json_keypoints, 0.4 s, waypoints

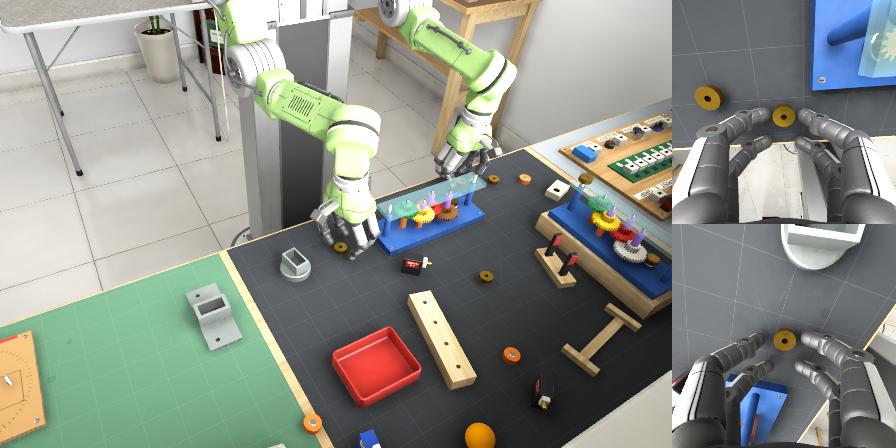R 408 -145 16, -1 5 -100, -95 -32 0, 38, tips 19 -27 146, 18 27 146, -18 21 146, -18 -20 145. L 339 189 14, -4 0 -100, -10 -100 0, 30, tips 19 23 146, 18 -23 145, -18 -22 146, -18 21 146. Base. Camera 952 -526 688, -61 39 -69, 50 87 6
{"right": {"points": [409.2, -151.0, 135.4, 435.0, -136.2, 15.6, 380.1, -154.7, 15.5], "thumb": [18.6, -26.7, 146.4], "index": [18.4, 27.2, 146.2], "middle": [-18.4, 20.6, 145.7], "ring": [-18.4, -20.4, 145.4]}, "left": {"points": [343.9, 189.2, 134.2, 336.6, 164.5, 14.4, 341.4, 213.8, 14.1], "thumb": [18.5, 22.6, 145.5], "index": [18.4, -23.0, 145.1], "middle": [-18.4, -21.7, 145.7], "ring": [-18.4, 21.4, 145.7]}, "base": [0.0, 0.0, 0.000]}

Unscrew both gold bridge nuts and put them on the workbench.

{"right": {"points": [410.1, -150.7, 173.1, 435.3, -136.0, 53.3, 381.5, -154.1, 53.2], "thumb": [18.6, -25.0, 146.4], "index": [18.4, 27.1, 146.5], "middle": [-18.4, 24.6, 146.9], "ring": [-18.4, -24.5, 146.7]}, "left": {"points": [345.9, 185.7, 169.0, 333.3, 137.3, 49.4, 345.9, 234.4, 48.9], "thumb": [18.5, 43.7, 146.0], "index": [18.4, -46.5, 146.0], "middle": [-18.4, -37.9, 146.3], "ring": [-18.4, 38.2, 146.2]}, "base": [-0.1, 0.1, 0.000]}
